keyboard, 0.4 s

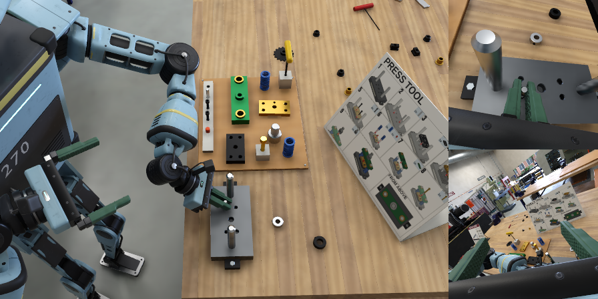R -222 648 410, 83 9 55, 50 33 -80, 110. L -22 1059 564, 73 68 -10, -13 -1 -99, 8. Base. Camera 1102, -2 82 57, 100 3 0

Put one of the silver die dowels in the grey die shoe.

L> r1 z12
